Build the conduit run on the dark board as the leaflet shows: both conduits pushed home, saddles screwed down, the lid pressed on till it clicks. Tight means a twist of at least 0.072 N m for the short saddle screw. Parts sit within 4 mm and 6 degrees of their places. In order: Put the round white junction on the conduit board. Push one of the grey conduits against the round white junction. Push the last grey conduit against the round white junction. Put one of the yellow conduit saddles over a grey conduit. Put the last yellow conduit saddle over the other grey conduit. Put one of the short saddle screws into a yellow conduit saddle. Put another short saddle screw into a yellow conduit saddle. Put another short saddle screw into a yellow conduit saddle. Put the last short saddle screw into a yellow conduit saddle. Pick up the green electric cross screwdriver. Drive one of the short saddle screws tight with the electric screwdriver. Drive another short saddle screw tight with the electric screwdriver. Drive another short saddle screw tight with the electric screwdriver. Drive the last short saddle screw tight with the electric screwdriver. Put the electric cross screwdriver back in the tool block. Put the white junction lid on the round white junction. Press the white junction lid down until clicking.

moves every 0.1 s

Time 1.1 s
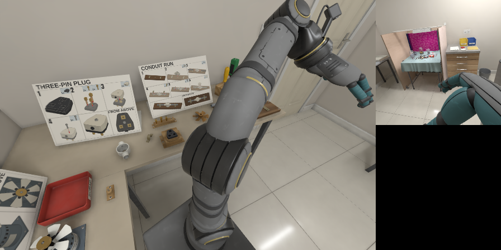C544 R593544326573564525526509404080t513490603i518589604m503590605e511547282 E465544

R500500501
B501496497
B504484489
B508469478
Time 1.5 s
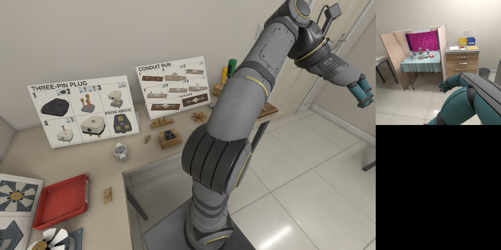C544 R595543327573564525525509404080t513490603i518589604m503590605e512547283 E465544

B512455469
B513446462
B514443459
B513445461
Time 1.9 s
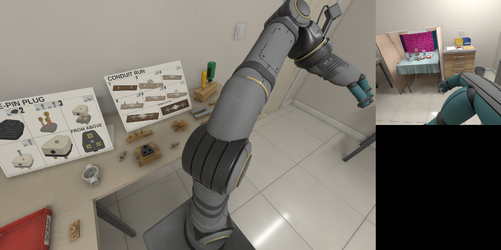C544 R597543330572564526527509404080t513490603i518589604m503590605e513547281 E465544

R499499500 B512451466
B509462474
B506478484
hold
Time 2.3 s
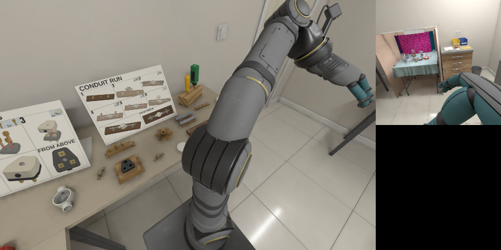C544 R593545328572564526527509404080t513490603i518589604m503590605e510548282 E465544

hold
hold
hold
hold
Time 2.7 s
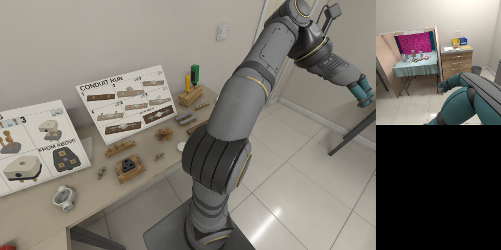C543 R593544328572564526527509404080t513490603i518589604m503590605e511548283 E465544

hold
E501501
E516507
E541518
E567529
E576534
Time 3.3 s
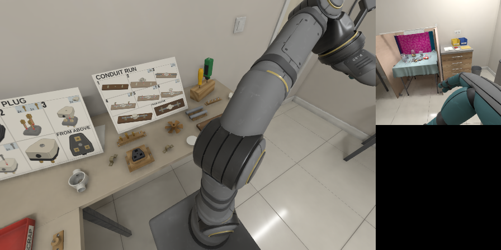C546 R600543321574564519518509402080t513490603i518589604m503590605e514547284 E472548

E562527
hold
hold
hold
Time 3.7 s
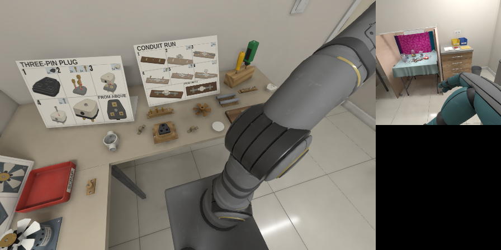C552 R621541293577564501494509401080t513490603i518589604m503590605e528545277 E484553

hold
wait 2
R498501503
R486507512504503500500t500503501i500498501m500499500
R471514523508505500500t500509503i500494502m500497501
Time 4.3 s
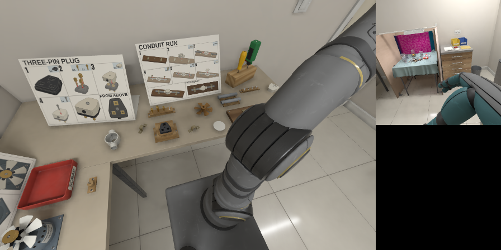C552 R621542293577564501492510401080t513490603i518589604m503589605e528545277 E484553

R460519531511507501500t500504501i500496501m500495500
R455521534513507502500t500507502i500495501
R455522534514507503500t500499500i500501500m500500499
R455522534516507504500t500502500i500503499m500499500
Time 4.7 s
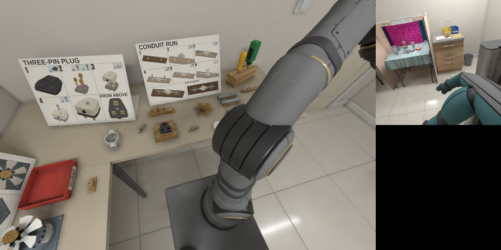C552 R607549303576565504485523404073t513497605i518581607m503585605e523546277 E484553

R455522534517507506500t500511501i500498500m500496500e487502502
R455522533517506508500t500499499i500502499m500499500
R454522532517505510500t500505501i500499500m500497500
R455522531517504511500t500493499i500507498m500501500
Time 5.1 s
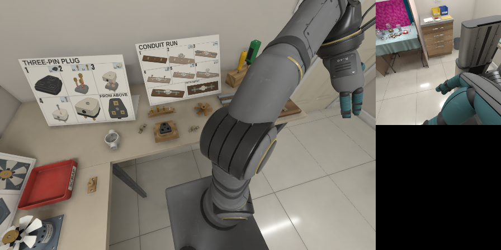C552 R592556314572568511476540411068t513500605i517579607m503583605e519546277 E484553

R460519526516504511500t500495499
R466516521514503511500e502499490
R470513517512502510500e514496482
R474512515510501510500e523495478
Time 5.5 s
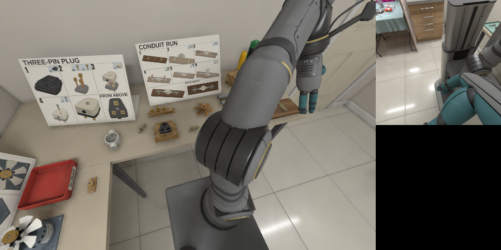C552 R579562322565574520467551420074t512496605i517581607m503584605e518546274 E484553

R478511513508501509500e526496480
R481510511506501508500e526497483
R482509510506501507500e525498485
R481508510505501507500e525499486
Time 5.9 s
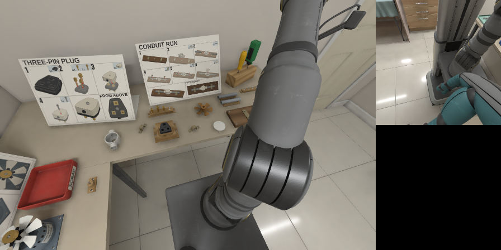C552 R572565325558577526461554425075t512495604i517581607m503584605e526545268 E484553

R481509510506501507500e527500488
R481509510505500508500e530501489
R480510509506500508500e532503489
R479510509505500509500e533504491
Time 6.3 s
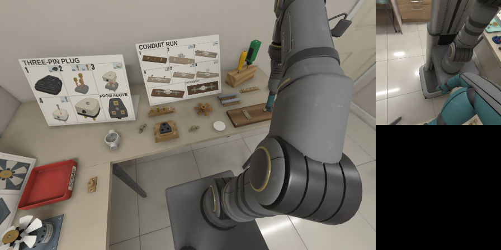C552 R565568328552580530456555429075t512495604i517581607m503584605e535545264 E484553

R479510509505500509500e533505493
R476512510506500511500e538507495
R467516511508501515500e550513496
R457520512509501519500e560520501
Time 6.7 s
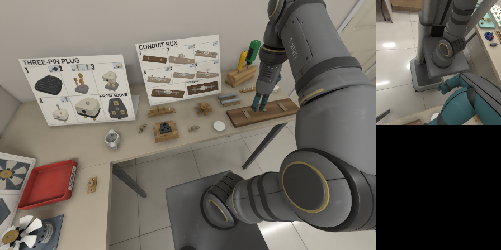C552 R557572331543583536449555434075t512495604i517581607m503584605e547548261 E484553

R450523512508501522500e565526508
R447524510507501524500e562529514
R446524506505502524500e556531517
R445523503504502524500e548533519
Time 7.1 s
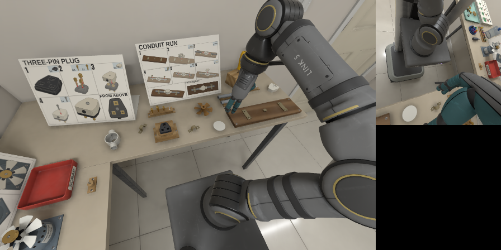C552 R540580335522588542435546439075t512495604i517581607m503584605e567556265 E484553

R445523499502502523500e541533520
R445523497501503523500e537535522
R446522493500503522500e534536525
R446521491498504521500e531538530
